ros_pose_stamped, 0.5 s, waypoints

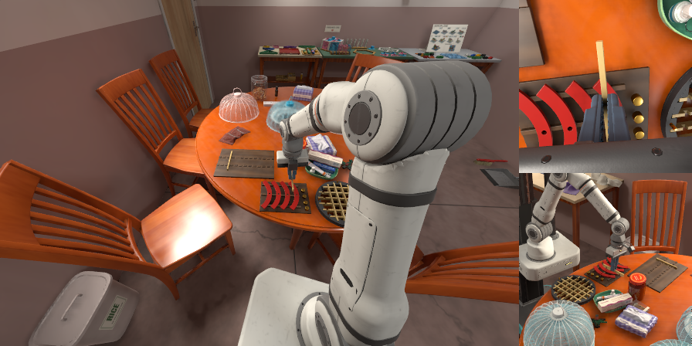R 496 169 70, 2 -12 -99, 21 -97 13, 5. Camera 1 171 597, 66 18 -73, 26 -96 0
pose: {position: {x: 0.4961, y: 0.1690, z: 0.0698}, orientation: {x: 0.992, y: 0.107, z: 0.006, w: 0.063}}
gripper: {position: 0.0047}

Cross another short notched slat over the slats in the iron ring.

pose: {position: {x: 0.4583, y: 0.0527, z: 0.0689}, orientation: {x: 0.990, y: 0.107, z: 0.008, w: 0.090}}
gripper: {position: 0.0000}
